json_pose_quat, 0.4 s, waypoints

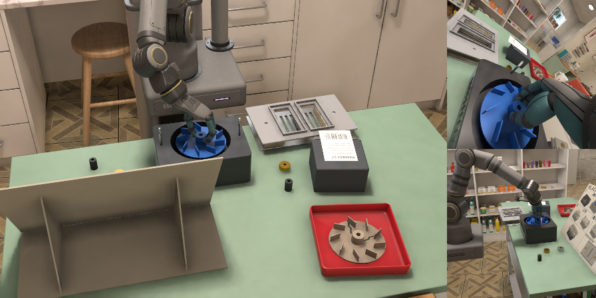R 471 -1 880, -1 4 -100, 62 78 2, 19, tips 13 23 104, 20 54 105, 5 54 105. Base. Camera 1562 -182 1748, -75 16 -64, 21 98 0
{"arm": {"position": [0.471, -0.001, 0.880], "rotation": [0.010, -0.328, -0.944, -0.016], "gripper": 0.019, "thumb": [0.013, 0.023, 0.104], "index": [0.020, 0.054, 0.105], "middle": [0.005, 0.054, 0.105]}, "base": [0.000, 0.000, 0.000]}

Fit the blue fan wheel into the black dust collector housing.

{"arm": {"position": [0.471, -0.001, 0.848], "gripper": 0.004, "thumb": [0.013, 0.041, 0.099], "index": [0.019, 0.045, 0.103], "middle": [0.005, 0.045, 0.101]}}
